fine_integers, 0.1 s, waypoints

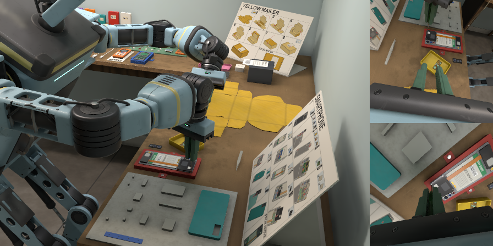R 549 -34 72, 1 0 -100, -91 42 0, 8. L 529 181 126, -4 -72 -70, -100 6 0, 20. Base. Camera 728 -940 676, -19 86 -48, 97 24 4
54854,-3420,7207,-16858,26418,-1,778,52878,18141,12591,16856,-18008,7172,2032,0,0,0

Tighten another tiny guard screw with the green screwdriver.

54915,-3432,7016,-9967,29714,-30,0,52967,18136,12655,16883,-17906,7103,2033,0,12,1
